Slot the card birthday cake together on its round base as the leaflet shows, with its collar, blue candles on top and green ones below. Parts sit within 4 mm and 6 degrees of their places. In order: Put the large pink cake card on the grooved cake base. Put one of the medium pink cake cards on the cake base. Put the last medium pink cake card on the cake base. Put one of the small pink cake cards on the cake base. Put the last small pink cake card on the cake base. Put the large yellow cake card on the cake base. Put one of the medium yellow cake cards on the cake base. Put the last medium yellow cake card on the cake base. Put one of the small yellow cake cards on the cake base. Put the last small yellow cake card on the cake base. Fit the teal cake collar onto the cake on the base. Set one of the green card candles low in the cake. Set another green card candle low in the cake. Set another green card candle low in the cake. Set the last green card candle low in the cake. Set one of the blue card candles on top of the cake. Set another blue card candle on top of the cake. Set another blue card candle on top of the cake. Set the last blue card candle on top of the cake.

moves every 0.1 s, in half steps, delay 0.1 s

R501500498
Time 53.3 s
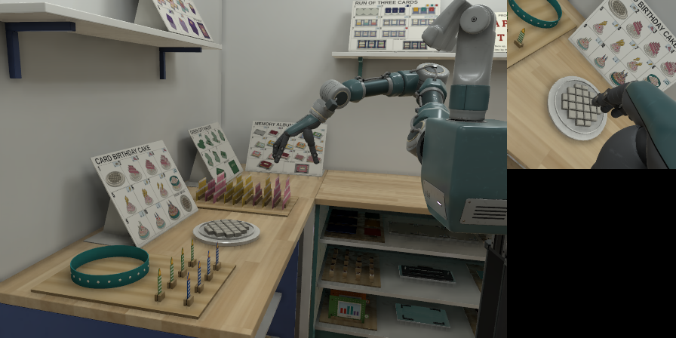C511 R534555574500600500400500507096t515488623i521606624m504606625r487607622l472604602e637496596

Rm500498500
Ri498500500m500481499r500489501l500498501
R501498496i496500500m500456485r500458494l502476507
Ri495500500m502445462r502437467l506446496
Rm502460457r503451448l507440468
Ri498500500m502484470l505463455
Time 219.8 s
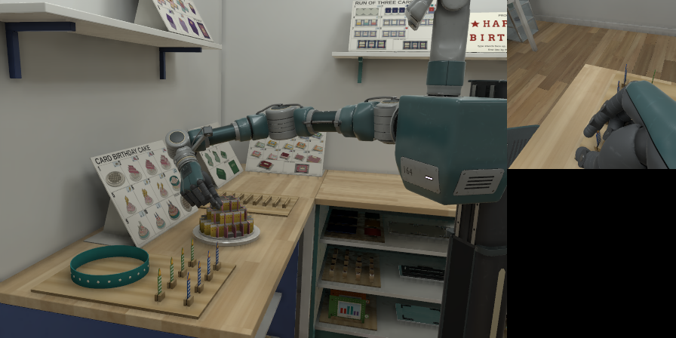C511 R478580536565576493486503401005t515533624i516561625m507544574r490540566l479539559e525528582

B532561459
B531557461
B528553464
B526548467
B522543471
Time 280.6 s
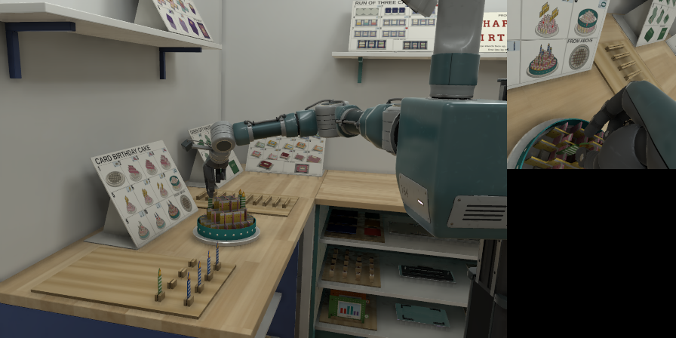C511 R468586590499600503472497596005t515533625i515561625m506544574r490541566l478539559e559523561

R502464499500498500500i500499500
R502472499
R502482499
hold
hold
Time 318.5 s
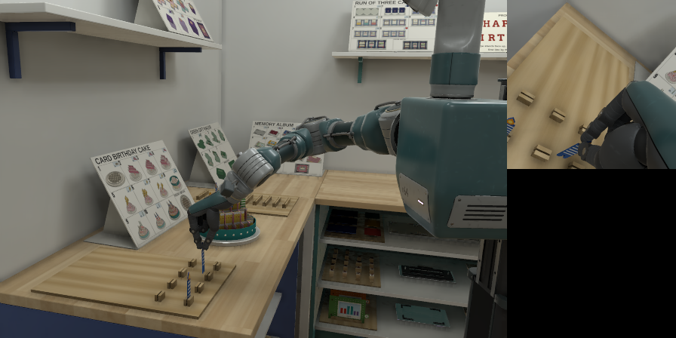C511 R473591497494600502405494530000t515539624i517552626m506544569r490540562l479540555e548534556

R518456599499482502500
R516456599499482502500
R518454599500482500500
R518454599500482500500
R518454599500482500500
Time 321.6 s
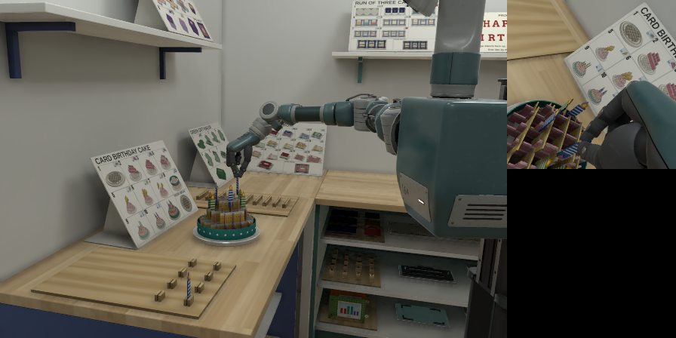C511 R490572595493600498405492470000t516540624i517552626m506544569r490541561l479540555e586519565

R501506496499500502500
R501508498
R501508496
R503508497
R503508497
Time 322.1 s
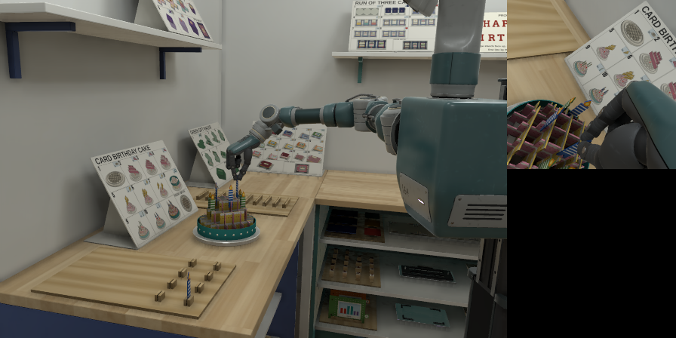C511 R490574595492600497405492470000t516540624i517552626m506544569r490541561l479540555e586519565

R502510499
R502510499
R501508496
R501508496
R501508496
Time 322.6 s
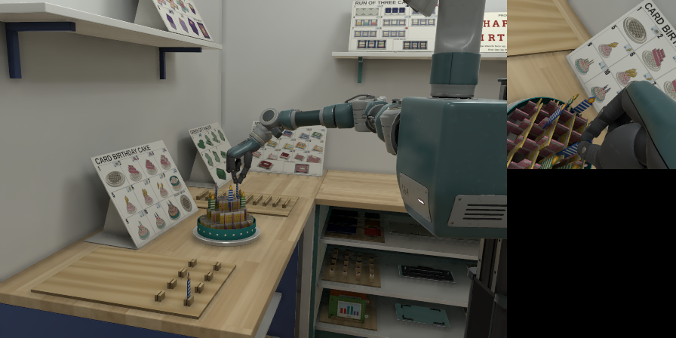C511 R490577595492600497405492471000t516540624i517552626m506544569r490541561l479540555e585519565

R503508497
R503508497
hold
hold
hold
hold
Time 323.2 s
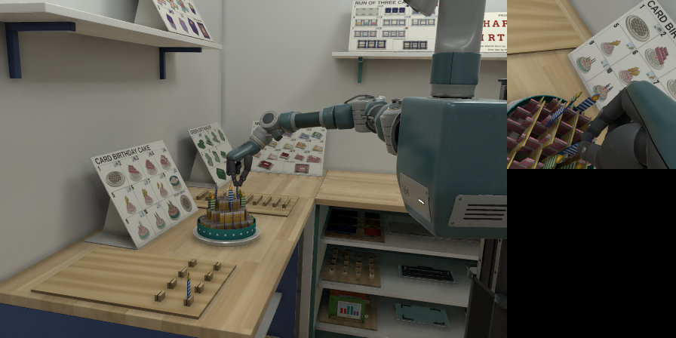C511 R490579595492600497405492470000t516540624i517552626m506544569r490541561l479540555e585519565

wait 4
Rt500503499i500497499
Rt500501500i500499500
Rt500499500i500501500
Rt500498500i500501500
Rt500497500i500502500
Ri500503500
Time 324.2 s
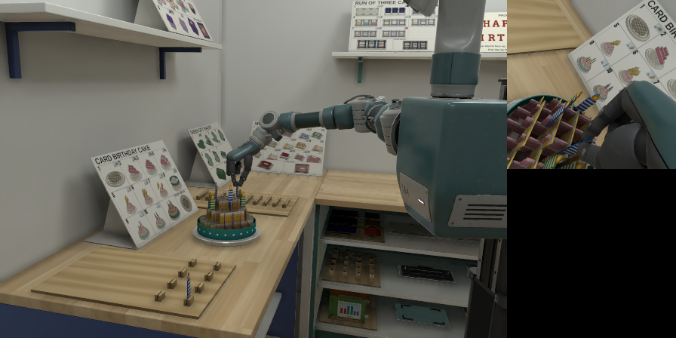C511 R490579595492600497405492470000t515538624i516554626m506544569r490541561l479540555e585519565

R501496496t500495500i499506500m500500502r500500502l500500501
Rt500497500l500500502
Rm500500502r500500502
Rt500499500m500500502r500500502l500500502
R502494499m500500502r500500502
R502488499m500500502
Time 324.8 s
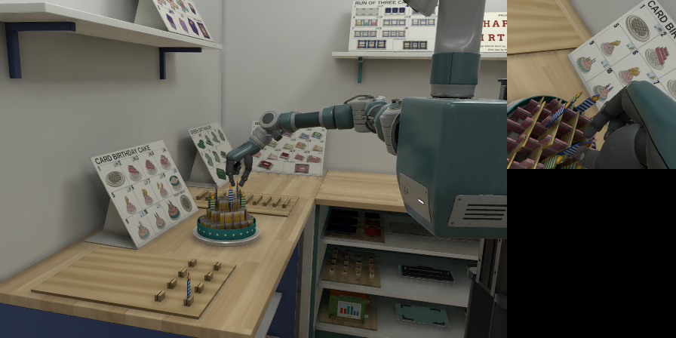C511 R490579595492600497405492470003t515534624i516560626m506544571r490541564l478540557e585519565

R502478499m500500502r500499501l500499501
R503468497r500499501
R503466497
R503472497r500500501l501500501
R502482499
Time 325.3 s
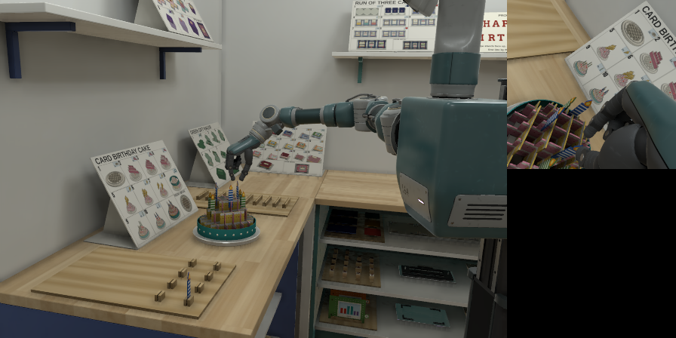C511 R490573595492600497405491470004t515533624i515560626m506544574r490540566l478539559e586519565

hold
hold
hold
R501488490t500496500i500504499
R499480481502502501500t500495500i500505499
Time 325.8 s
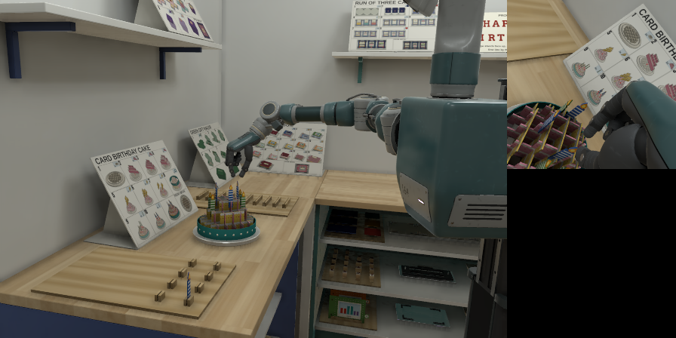C511 R490571595492600497405492471004t515533624i516560626m506544574r490540566l479540560e586519565

R496484453500508500500
R490498424499512502500
R485510399500514500500
R485518393500516500500
R484520388500516500500
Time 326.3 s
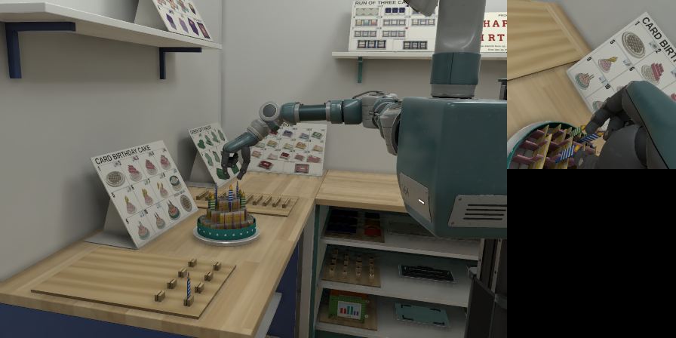C511 R487571579492600499403492479011t515528624i516565625m506544574r490540566l479540560e592517565

R484522388500516500500
R482520388498518499500
R482520388498518499500
R482520388500518500500
R483522390500518500500
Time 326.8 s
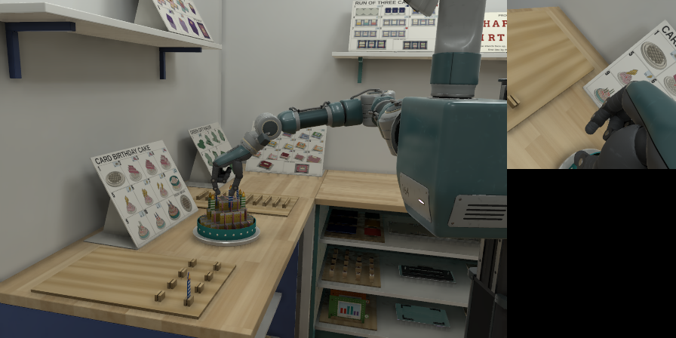C511 R482576551492600500401492494011t515528624i516565625m506544574r490540566l479540560e591515565

R483522390498518499500
R483520390498518499500
R483520390500518500500
R483520390500518500500
R483522390500516500500e412540486
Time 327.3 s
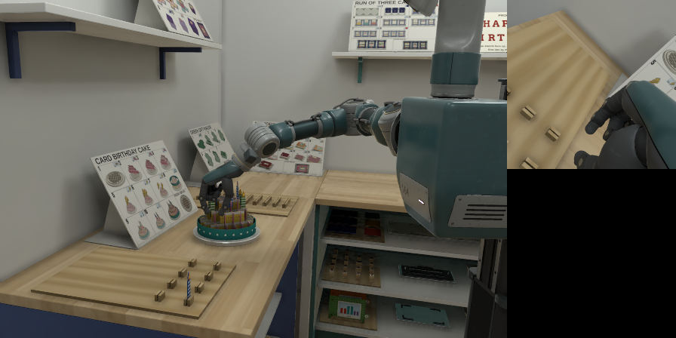C511 R477582523492600501401492509011t515528624i516565625m506544574r490540566l479540560e577522565

R483522390500516500500
R483520390500518500500
R486522389500518500500
R483520390500518500500
R483520392501516498500e396546435
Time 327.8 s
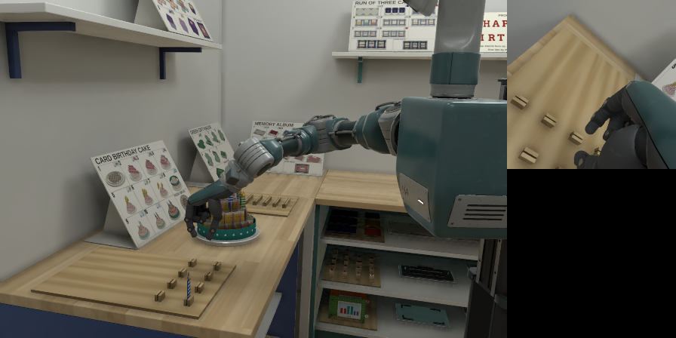C511 R472588495492600502403492524011t515528624i516565625m506544574r490540566l479540560e551534558

R485520399501516498500e406542430
R488520410500514500500e422534432
R493524441e454526453
R498524472502504501500e482518478
R504516495
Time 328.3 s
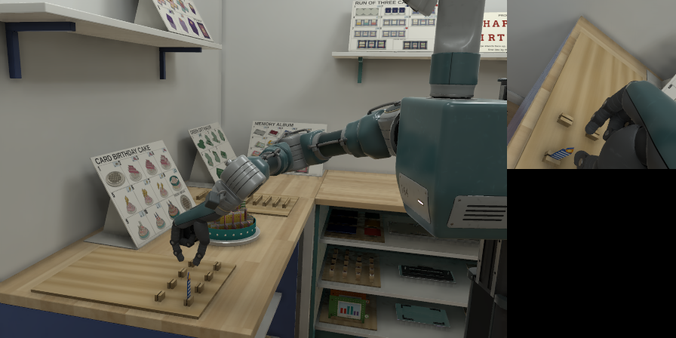C511 R468594475493600503407493535011t515528624i516565625m506544574r490540566l479540560e529544541

R502506499500500500500
hold
hold
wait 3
R500498500
hold
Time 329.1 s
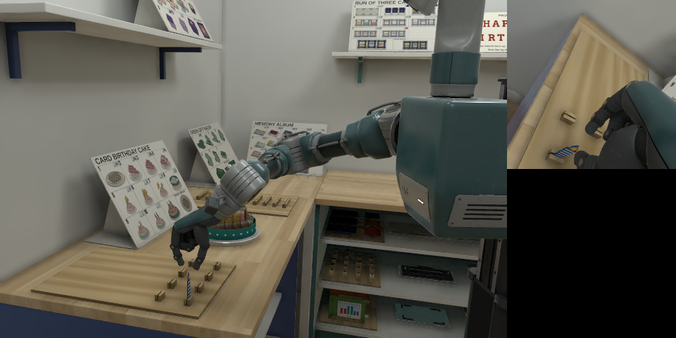C511 R468595475493600503407493535011t515528624i516565625m506544574r490540566l479540560e529546540

hold
hold
R502512499t500505500i500497500
R505524497500498500500
R505530497t500505500
R503528497t500504500i500497500
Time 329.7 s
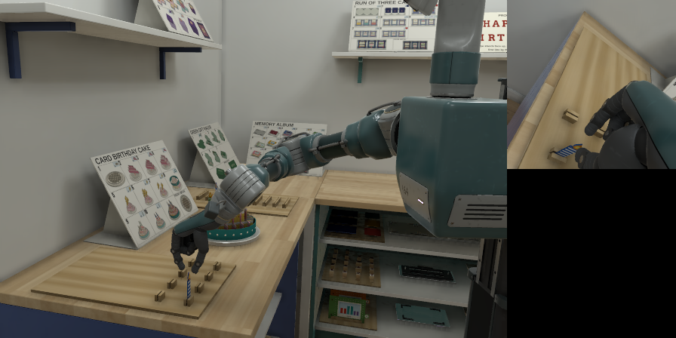C511 R468598475494600503406493534006t515532624i516563625m506544574r490540566l479540560e530547540

R502522499t500504500i500497500
R502514499t500504500i500497500
Rt500504500i500497500
Rt500504500i500497500
Rt500504500i500496500
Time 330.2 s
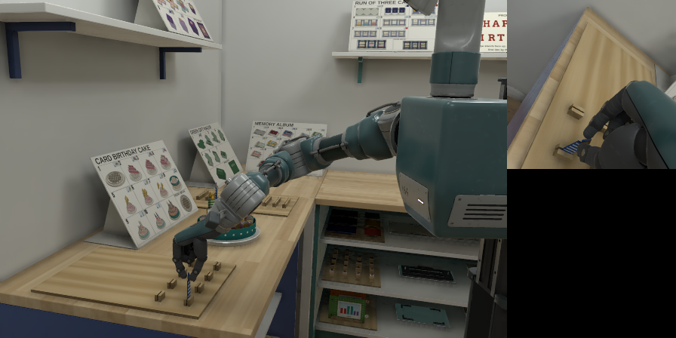C511 R468602475494600503406493534000t515538624i516559625m506544574r490540566l479540560e530549540

Rt500504500
Ri501496500
R502496499t500501500i500499500
R502486499t500504498i500496498m500500498r500500498l500500499
R502472501m500500497r500500497l500500497
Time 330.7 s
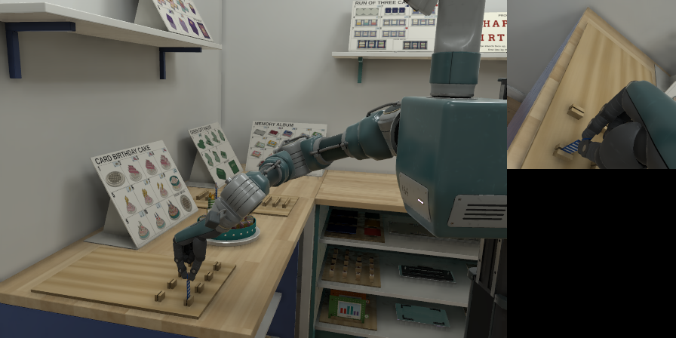C511 R468602475494600503406493534000t515541625i516556626m506544574r490540566l479540560e530549540

R503456518500504500500t501505499i501496499m500500497r500500497
R505446539500510500500m500500497r500500497l500500498
R506446569500516500500m500500497l500500498e535462544
R510456591500518500500r500501498e549458551
R510462603500522500500e561460554
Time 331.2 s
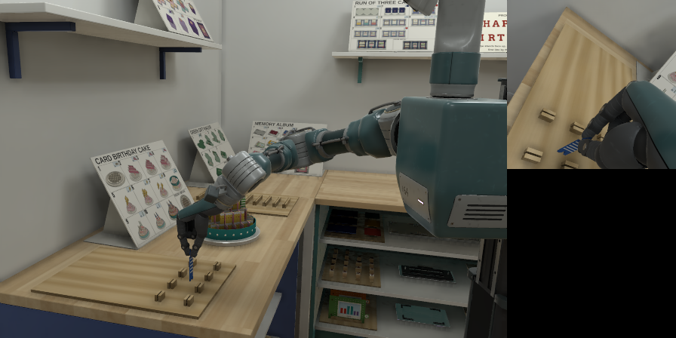C511 R469591485494600503409493542000t515542625i517556626m506544569r490540562l478540556e534543545

R510462603500522500500e563462548
R508462603500522500500
R508462603502522501500
R508462603502522501500
R510462603502522501500
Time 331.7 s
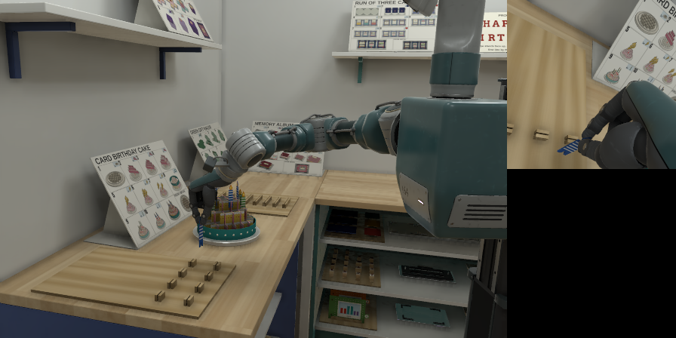C511 R471581513494600504419493558000t515542625i517556626m506544569r490541561l478540555e549534557

R510462603500522500500
R510464605501524498500
R508462603502524501500
R508462603502522501500
R508462603500522500500
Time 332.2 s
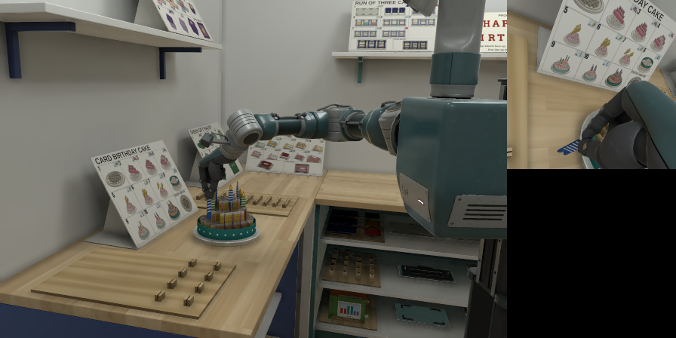C511 R473572540495600505433493574000t516542625i517556626m506544569r490541561l478540555e563527562

R510462605500522500500
R510462603502522501500
R510462603502522501500
R508462603502522501500
R510462603502524501500
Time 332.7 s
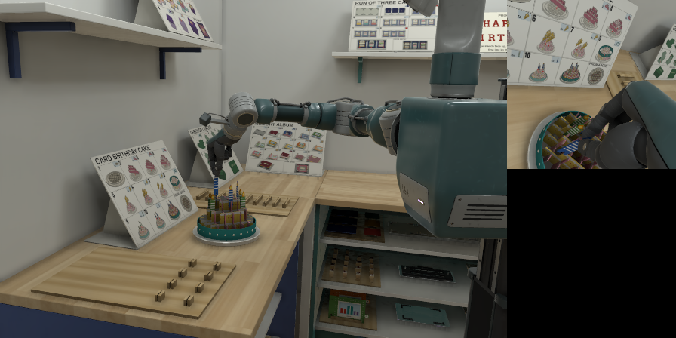C511 R476563567496600506448493585000t516542625i517556626m506544569r490541561l478540555e571523564

R510462603502524501500
R509464601500522500500
R508474598500520500500
R508490590502520501500
R507520561502514501500
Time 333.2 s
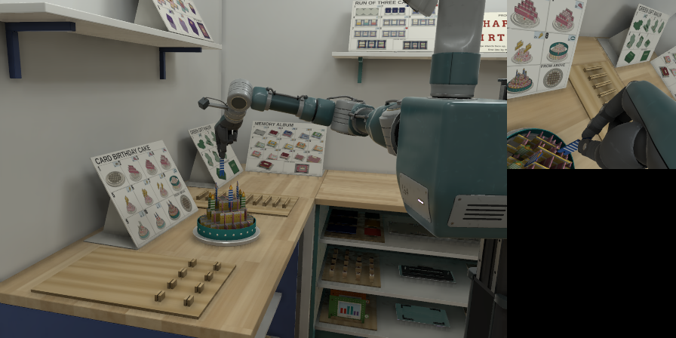C511 R478555594498600506466494594000t516542625i517556626m506544569r490541561l478540555e571522564

R504548526502506501500
R503564503
R503562497
R503550497
R503534497
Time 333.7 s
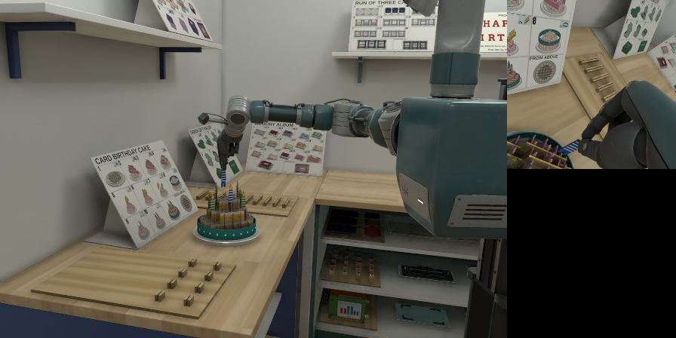C511 R478568600498600507470493595000t516542625i517556626m506544569r490541561l478540555e571523564

R503516497
hold
R502500499
hold
hold
R501502496
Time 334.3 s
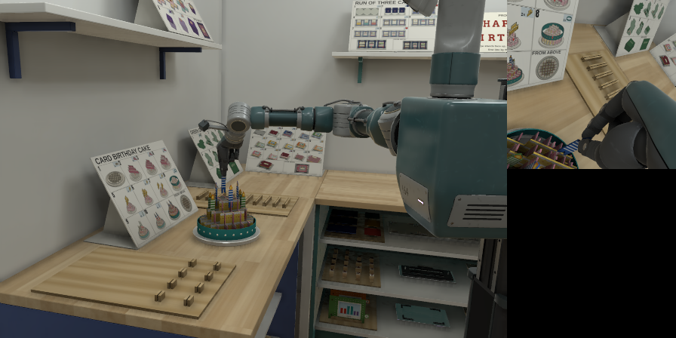C511 R479571600498600507470493595000t516542625i517556626m506544569r490541561l478540555e571524564

R501504496
R501508496
R503508497
R503510497
R502510499
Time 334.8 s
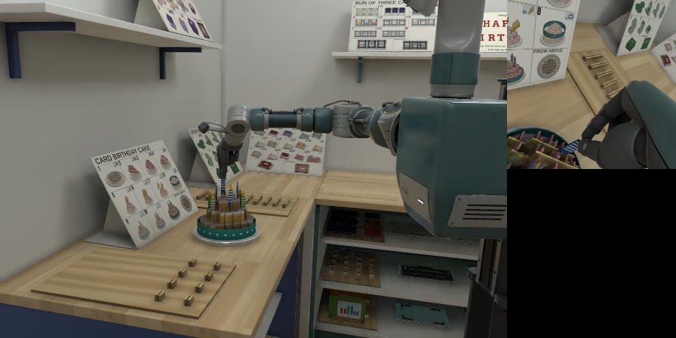C511 R478573600498600507470493595000t516542625i517556626m506544569r490541561l478540555e571524564

R502510499
R502510499
R501510496
R503510497
R503510497
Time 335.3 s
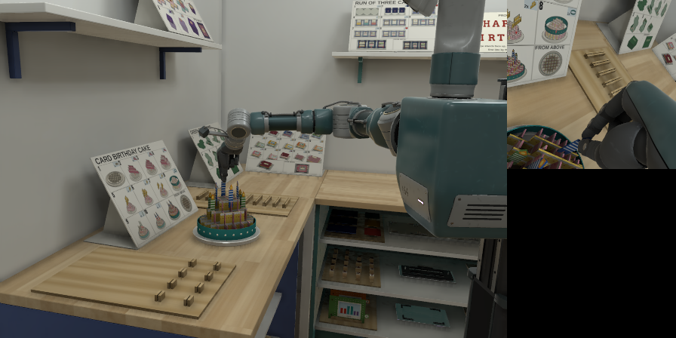C511 R478576600498600507470493595000t516542625i517556626m506544569r490541561l478540555e571525564

R502496499
hold
hold
hold
hold
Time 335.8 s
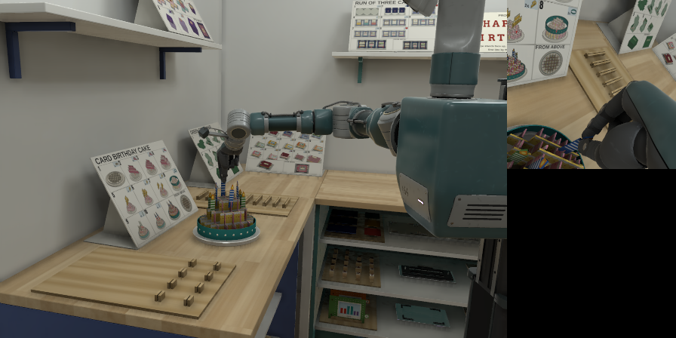C511 R478577600498600507470493595000t515542625i517556626m506544569r490541561l478540555e571525564

hold
R503488497
R503478497
R502472499
R502474499
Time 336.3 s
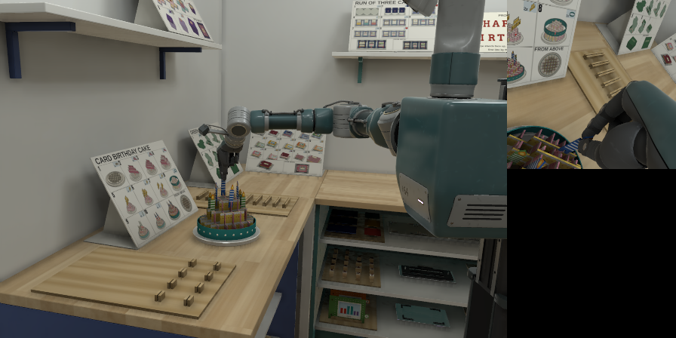C511 R479574600498600507470493595000t515542625i517556626m506544569r490541561l478540555e571524564

R502482499
hold
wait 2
R501500496
R501502496499498498500
R499506496
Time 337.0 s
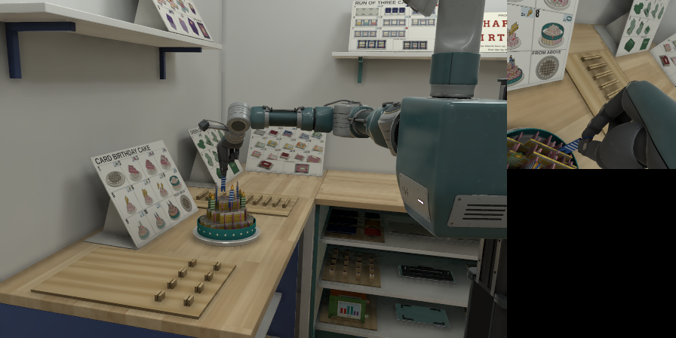C511 R479571600498600507470493595000t515542625i517556626m506544569r490541561l478540555e571524564

R499508496499498498500
R499510496
R501510496
R503508497
R503508497
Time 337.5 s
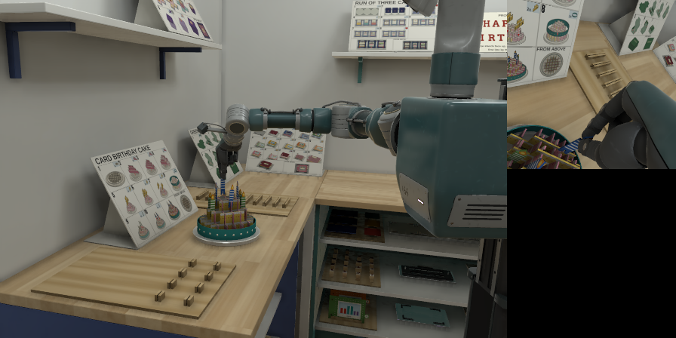C511 R478574599500600506469494595000t515542625i517556626m506544569r490541561l478540555e570525564

R503510497
R502510499
R502510499
R502510499
R501510496501502498500
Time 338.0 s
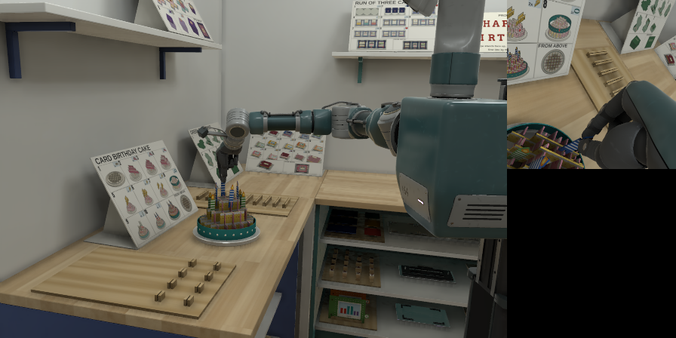C511 R478577599500600506469494595000t515542625i517556626m506544569r490541561l478540555e570525564

R501508496
R501508496
R504508499
hold
R502500499
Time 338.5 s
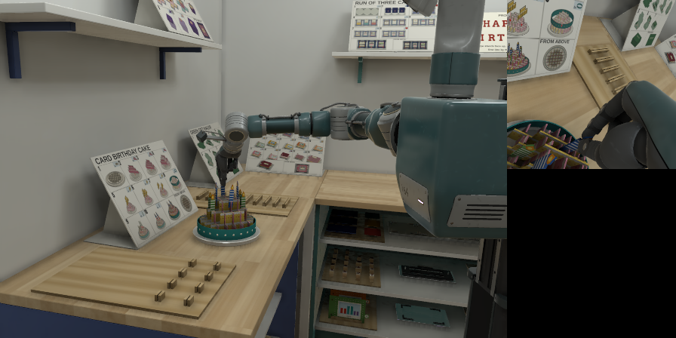C511 R478580599501600506469494595000t515542625i517556626m506544569r490541561l478540555e569526564

hold
hold
Rt501502499i500498499
Rt500499500i500499500
Ri500501500
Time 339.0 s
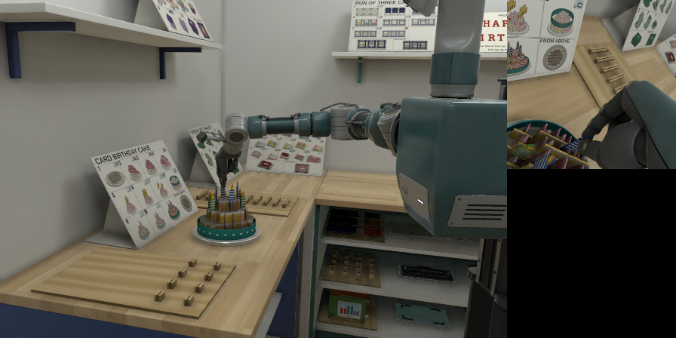C511 R478580599501600506469494595000t516542625i516556626m506544569r490541561l478540555e569526564

Rt500499500i500502500
Rt500498500i500503500
Rt500497500i500503500
Rt500493500i499504500m500500502r500500502l500500502
Ri499502500m500499503
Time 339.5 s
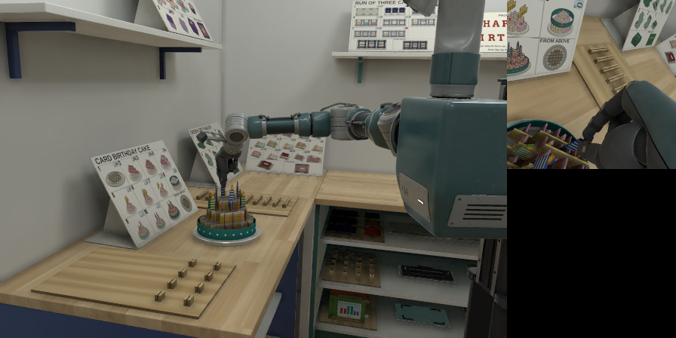C511 R478580599501600506469494595000t515539625i516559626m506544569r490541561l478540555e569526564

Rm500499504r500500502
Rr500500502l500500502
R502494499m500500502r500500502
R502488499
R502478499m500500501r500499501l501500501
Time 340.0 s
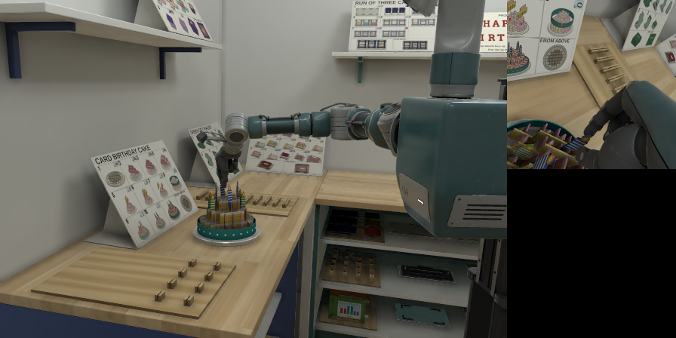C511 R478580599501600506469494595004t515534625i516561626m506543573r490541564l478539558e569526564

R503468497r500499501
R503466497
R501472498
R501482498
hold
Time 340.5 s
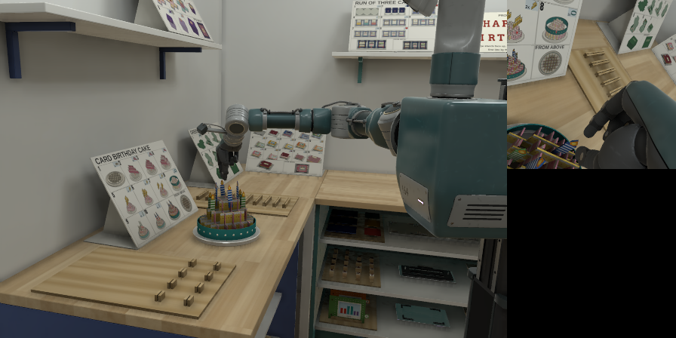C511 R478573599501600506469494595004t515533625i516561626m506543574r490540566l479539559e570525564

hold
hold
R497496489501500502500
R490496478
R484502470501502504500
R482510471501502504500
